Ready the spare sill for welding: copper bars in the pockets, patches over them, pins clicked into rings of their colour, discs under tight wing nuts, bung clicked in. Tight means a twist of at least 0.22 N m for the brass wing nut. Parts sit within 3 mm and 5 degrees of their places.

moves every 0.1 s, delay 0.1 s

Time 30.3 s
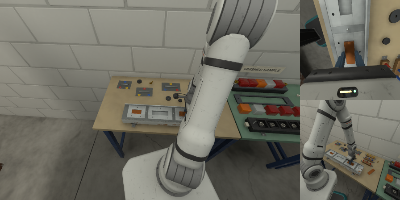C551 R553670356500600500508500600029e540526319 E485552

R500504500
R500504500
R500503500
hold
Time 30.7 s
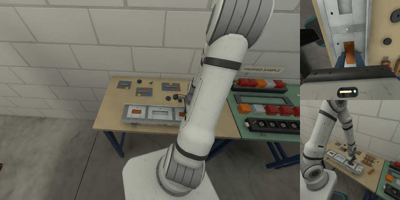C551 R553672356500600500508500600029e541527321 E485552

R500499500
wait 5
R500499500500500500510
R500500500500500500507
hold
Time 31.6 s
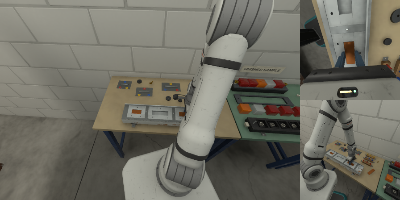C551 R553672356500600500508500600029e541527321 E485552

hold
hold
hold
R501491499500501500500
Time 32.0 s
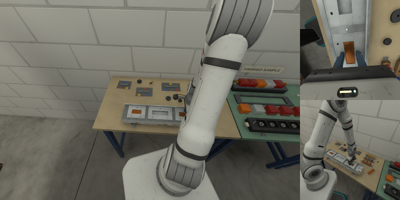C551 R553672356500600500508500600036e541527321 E485552

R503482500500502500510
R509478502500508500500
R516481504500514500500
R525489507500523500500
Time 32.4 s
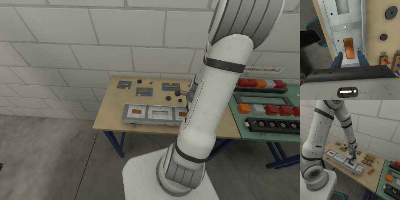C551 R555665357500600500515499599046e540525316 E485552

R532495509500529500500
R535499509500532500500
R536500509500533500500
R537500509500534500500
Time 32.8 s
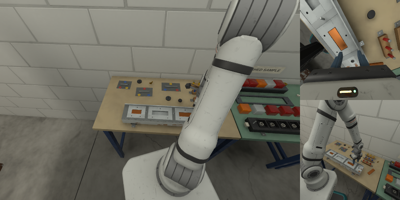C552 R568663360500600501554499584046e545525315 E485552

R537500509500534500500
R537500510499533500500
R536500510499533500500
R536500510500533499500
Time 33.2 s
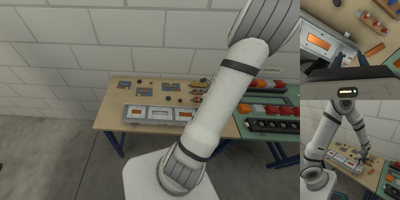C551 R584663364500600500587501550046e553529318 E485552

R536501509500533499500
R535504509500532500500
R534510509500530500500
R531519508500528499500
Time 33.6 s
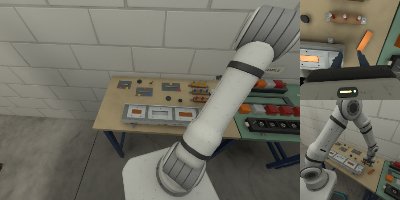C551 R599664368499600500600501505046e561533320 E485552

R529527507500526499500
R525530507500523500500
R520527506500519500500
R513520503500513499500
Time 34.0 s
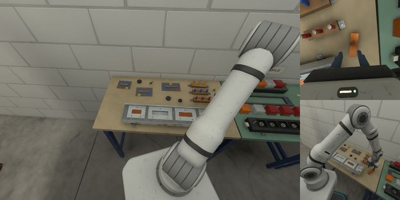C551 R609674371500600500596500473046e570543326 E485552

R508514501501507499500
R504508501501503500500
hold
hold
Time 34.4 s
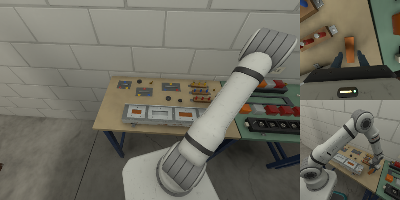C551 R613680372500600500592500460046e575548329 E485552

hold
hold
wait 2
R500504499500501500500
R500509499500503500500
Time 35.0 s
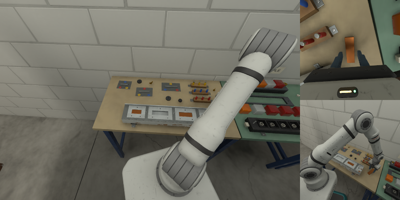C551 R613680372500600500592500460046e575548329 E485552

R500510500
R501507501
R500504500
R500503500
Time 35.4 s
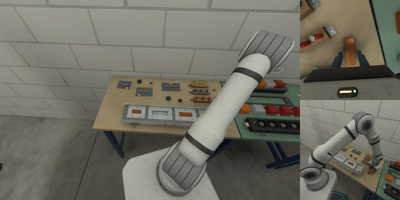C551 R613684372500600500591500458046e576550330 E485552

R500502500
hold
R500500500500500500460
R500500500500500500460
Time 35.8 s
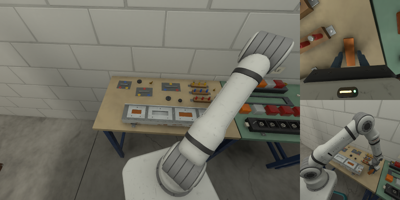C551 R613685372500600500591500458046e576551330 E485552

R500500500500500500460
R500500500500500500461
hold
hold
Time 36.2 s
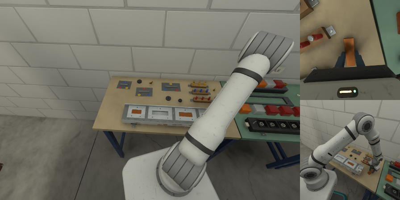C551 R613685372500600500591500458030e576551331 E485552

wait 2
R499491499
R496481499500498500500
R486470498500492500500
R475464497500486500500
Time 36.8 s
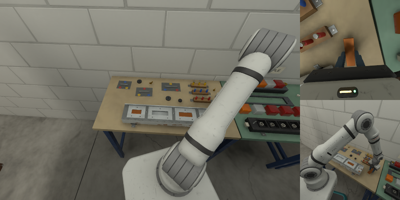C552 R612680371500600500592500460030e575548329 E485552

R467461496500482500500
R463462495500479500500
R460470494500477500500
R457479494500476500500
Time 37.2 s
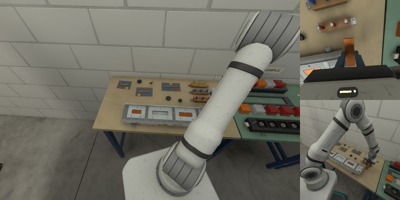C551 R598665370500600500599500486030e563536323 E485552

R452489494500474500500
R448496494500471500500
R446499493500470501500
R446499493500470501500
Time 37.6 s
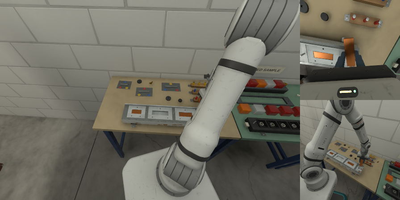C551 R578661367501600500597499525030e551529318 E485552

R446499493500470500500
R446499493500469500500
R446499493500469501500
R446499493500470501500
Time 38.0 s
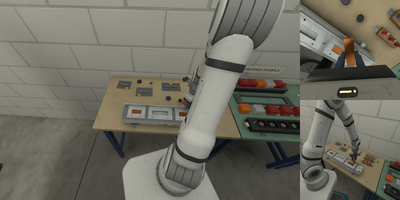C552 R555661364501600500577499564030e540525316 E485552

R446499493500470500500
R446499493500470500500
R447500493500470501500
R449501493500471501500
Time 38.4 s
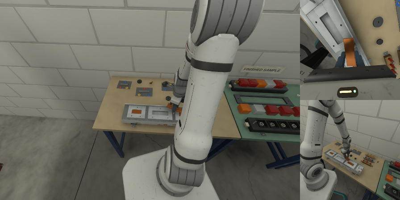C552 R533661361501600500543499590030e529522314 E485552

R455506495500475500500
R463510496500479500500
R475512498499486501500
R486511499500492501500
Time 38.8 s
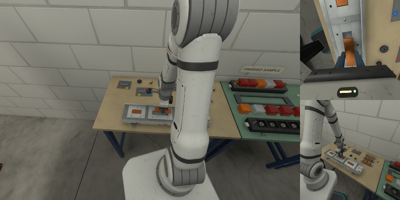C552 R515664359501600500509500600030e520523315 E485552

R495506500
hold
R500499500
R500499500
hold
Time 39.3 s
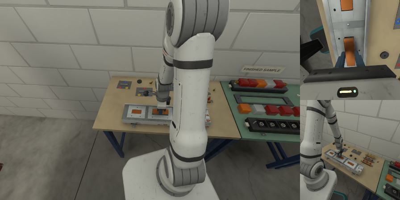C551 R513667359500600500505500600030e518524318 E485552

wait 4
R500500500
R500502500500502500500
R500503500
R500504500
